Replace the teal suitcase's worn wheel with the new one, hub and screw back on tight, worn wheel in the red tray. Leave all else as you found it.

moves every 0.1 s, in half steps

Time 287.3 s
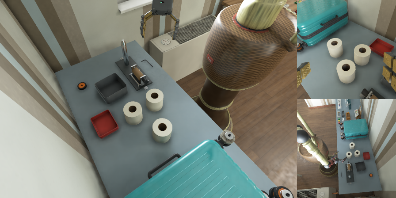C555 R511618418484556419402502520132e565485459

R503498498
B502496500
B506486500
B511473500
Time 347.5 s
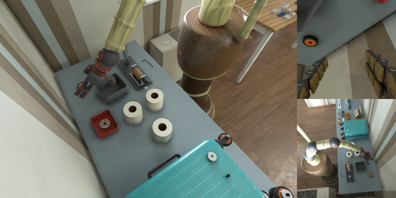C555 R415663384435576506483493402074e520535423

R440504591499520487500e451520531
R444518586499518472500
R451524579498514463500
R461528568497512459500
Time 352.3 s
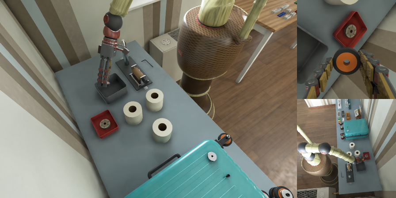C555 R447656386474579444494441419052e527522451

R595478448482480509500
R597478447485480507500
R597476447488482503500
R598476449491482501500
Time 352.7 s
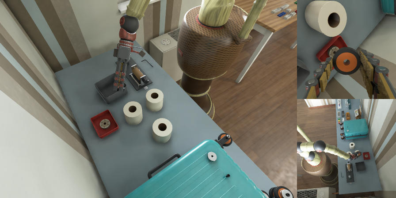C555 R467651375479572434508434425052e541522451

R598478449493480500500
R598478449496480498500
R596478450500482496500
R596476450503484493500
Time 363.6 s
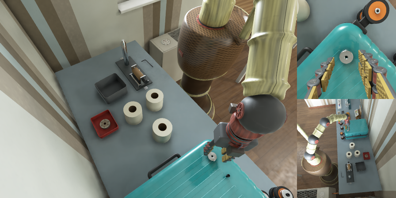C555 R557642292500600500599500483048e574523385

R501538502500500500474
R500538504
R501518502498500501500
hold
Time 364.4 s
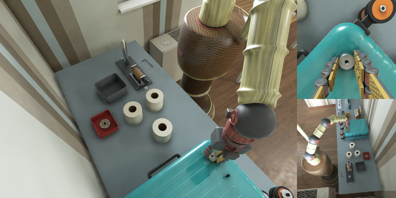C555 R557650292500600500599500483030e574527383

hold
R501484502
R503472505500496500490
R515468516500480500500
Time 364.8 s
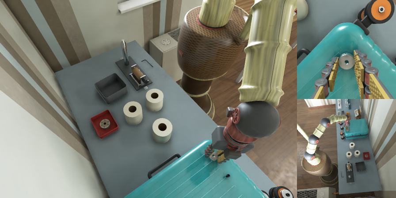C555 R557647293500600500599500486030e574526383

R529472531500460500500
R540480541500448500500
R544488543500444500500
R544494543500442500500
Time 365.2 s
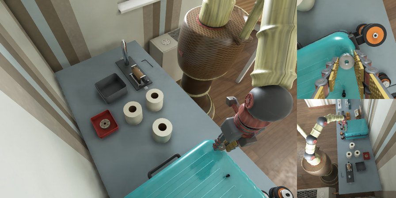C555 R566644301500600499597500524030e578518389

R544496543502442499500
R544498543502442499500
R543500541500442500500
R541508542500442500500
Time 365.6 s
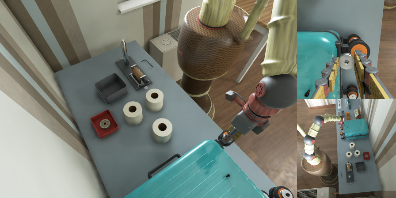C555 R575645309500600500578501563030e583513393

R537514538500446500500
R526518526502464499500
R512516511502484499500
R503512505500494500500
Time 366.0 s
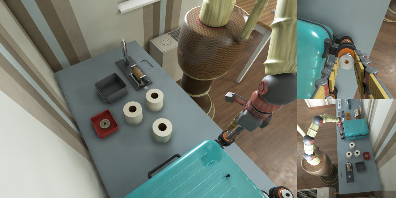C555 R579649313500600501562500579030e585512394

hold
R502498503
hold
hold
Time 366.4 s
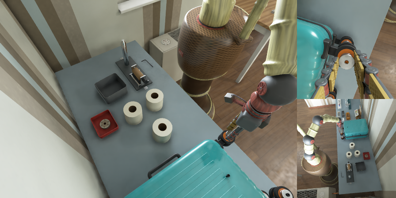C555 R579650313500600500561500579030e585513394

hold
R499504503
R499510503
R501510502
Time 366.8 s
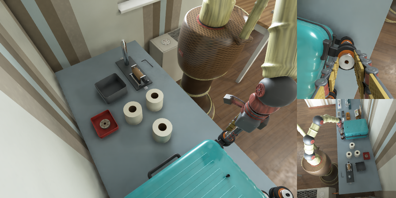C555 R579652313500600500561500579030e585514393

R501504502
R500500504
R502498506
R500498504
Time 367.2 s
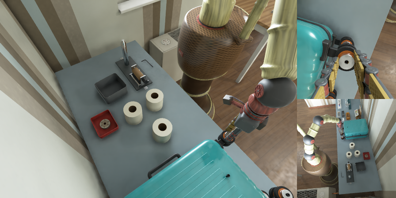C555 R579653313500600500562500579030e585514393

R498498501
hold
R502496499
hold
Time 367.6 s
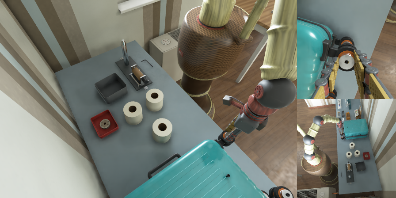C555 R579653313500600500561500579030e585515393

R504496500
R504496502
R505498504
R502500503
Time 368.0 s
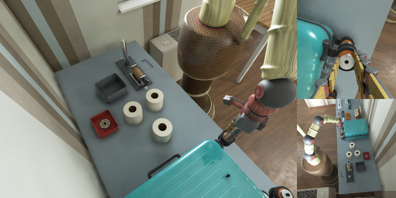C555 R579653313499600500562500579030e585514393

R502504503
R499504503
hold
hold
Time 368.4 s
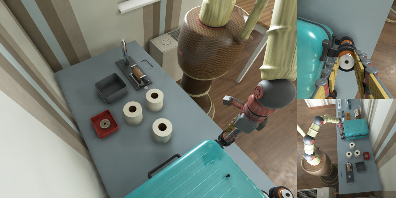C555 R579653313500600500561500579030e585515392

R501502502500500500512
hold
hold
hold
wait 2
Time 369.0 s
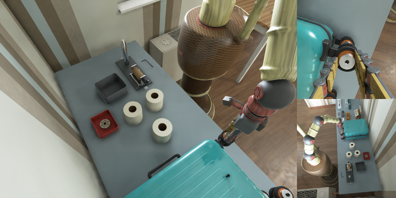C555 R579654313500600500561500579037e585515392

hold
hold
R502484506
R500464504
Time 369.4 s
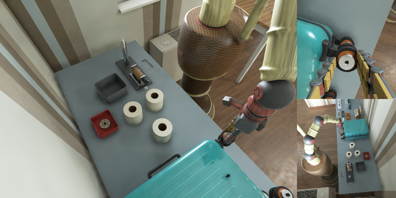C555 R579653313500600500561500579042e585515393

R498446497500492500474
R496442486500478500500
R487450465500464500500
R479466442500452500500
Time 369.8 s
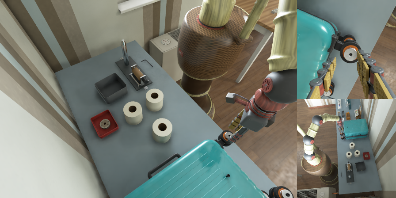C555 R578643309500600500549500587042e585511395

R472480427500448500500
R471490421500446500500
R472494423499446498500
R471496426497446499500
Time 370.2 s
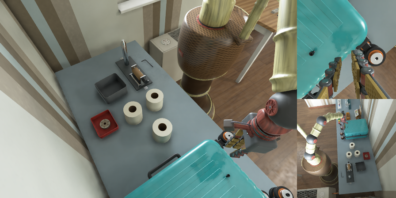C555 R571641293500600501511499599016e581522385

R471496429497450499500
R474498434498452501500
R481502445498464501500
R490504466497482499500
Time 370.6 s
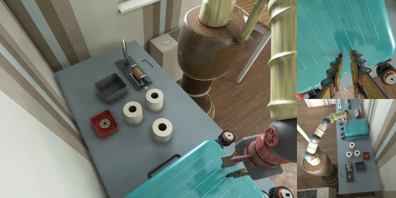C555 R565641278500600501478499597016e578535376

R495504484
R498500497
hold
R500498504498500501500
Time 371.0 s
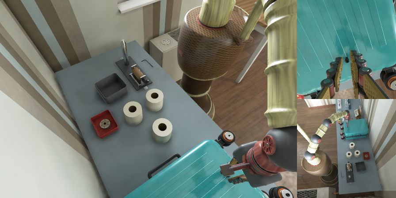C555 R565642275501600500476500597016e577538375

hold
hold
R502496503
R502502503
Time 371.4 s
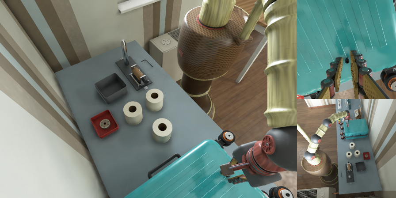C555 R564643275500600500475500597016e577538375

R503514505
R503520505
R502518503
R502510503500500500484
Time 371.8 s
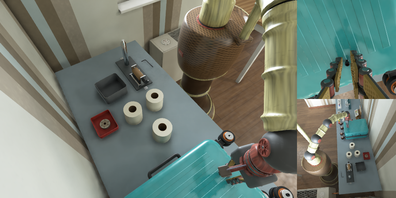C555 R565647275500600500475500597016e577540374

R500506504
hold
R500496504498500501500
hold
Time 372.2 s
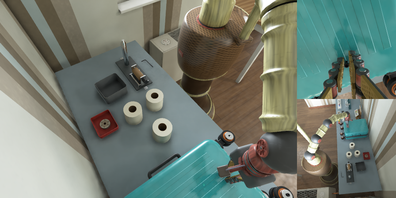C555 R564648275500600500475500597009e577540374

hold
R502496503
hold
hold
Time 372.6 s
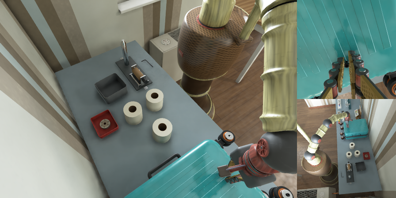C555 R565648275500600500475500597008e578540374

hold
R502486503
R503476508500496500500
R512468530500480500500
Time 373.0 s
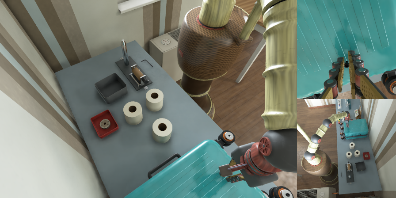C555 R565645276500600500473500596008e578539375

R522468557500462500500
R530474580500446500500
R535486592500438500500
R535496594502434499500
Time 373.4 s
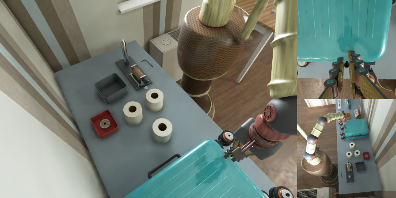C555 R572642293500600499437501578008e581523385

R533500593503436501500
R533504588503438501500
R532510579502444499500
R520512554502464499500
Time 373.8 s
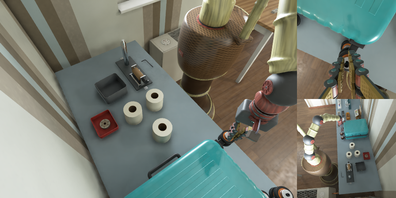C555 R578644310500600499410500544008e584512394

R509512525502486499500
R503508508
R502506503500500500500
hold
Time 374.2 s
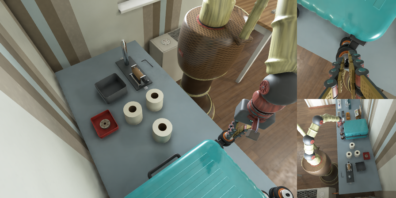C555 R579646311500600500409500541008e585512395

R500496504
R500496504
hold
hold
hold
